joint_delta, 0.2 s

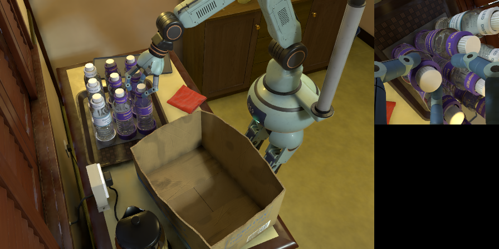R joints 1 17 93 1 35 60, 621 -12 216, 51 -1 -86, 41 -88 25, 49, tips 0 -33 146, 26 15 146, -29 17 147. Torso joints 316. Base. Camera 847 907 1021, -28 -62 -73, -91 41 0

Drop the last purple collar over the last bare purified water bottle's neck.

R500501500500499500501t500499500i501501500m499500500 B500500500
